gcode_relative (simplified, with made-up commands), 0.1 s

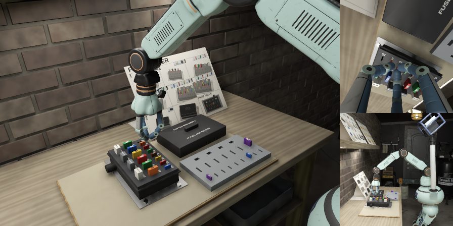R 536 268 105, 2 7 -100, -100 0 -2, 6, tips 0 -12 145, 8 7 144, -8 7 144. Base. Camera -175 546 555, 80 -41 -44, -48 -87 -6

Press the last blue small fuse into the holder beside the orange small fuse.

G91 G1 X-15.0 Y-19.3 Z1.1 A0.0 B0.0 C-5.8 S13.3
M100 (thumb) 0.0 -1.2 -0.8
M100 (index) 1.2 -0.1 0.1
M100 (middle) -1.2 -0.1 0.1
